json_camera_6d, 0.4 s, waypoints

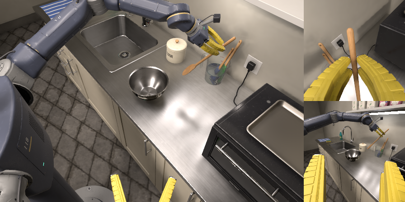R -21 194 571, 3 -74 67, 100 7 4, 110. L 286 -220 955, 79 39 47, -8 82 -56, 11. Camera 943, -1 -62 -78
{"right": {"position": [-0.021, 0.194, 0.571], "rotation": [0.082, -0.671, -0.737, 0.996, 0.075, 0.043], "gripper": 0.110}, "left": {"position": [0.286, -0.220, 0.955], "rotation": [0.608, -0.411, -0.680, -0.076, 0.822, -0.565], "gripper": 0.011}}

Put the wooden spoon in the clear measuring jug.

{"right": {"position": [-0.021, 0.194, 0.571], "rotation": [0.081, -0.671, -0.737, 0.996, 0.074, 0.042], "gripper": 0.110}, "left": {"position": [0.319, -0.337, 0.977], "rotation": [0.190, -0.590, -0.785, -0.029, 0.796, -0.605], "gripper": 0.008}}
